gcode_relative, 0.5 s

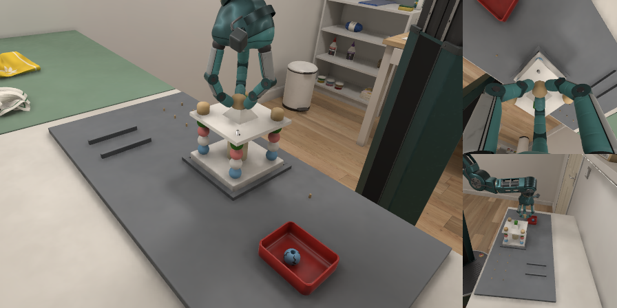R 409 322 202, 0 -1 -100, 82 -57 0, 21, tips 0 -20 151, 16 9 151, -16 9 151. Base. Camera 425 835 429, -1 -83 -56, -100 -2 5

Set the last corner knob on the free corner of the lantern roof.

G91 G1 X-1.6 Y3.5 Z-11.0 A-0.4 B0.1 C5.1 S5.9
